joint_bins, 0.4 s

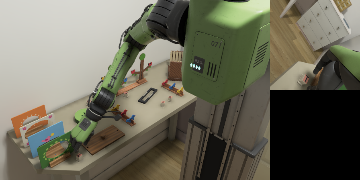R joints -46 50 112 -31 29, 267 -394 66, 3 -31 -95, 98 20 -3, 19, tips 15 23 124, 15 71 126, 6 43 74, -10 41 66. Torso joints 831. Base. Camera 652 287 818, -59 -60 -54, -72 70 2

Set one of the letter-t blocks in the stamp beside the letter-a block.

131 124 121 132 124 49 128 128 128 128 128 128 128 128 128 128 128 128 128 128 128 128
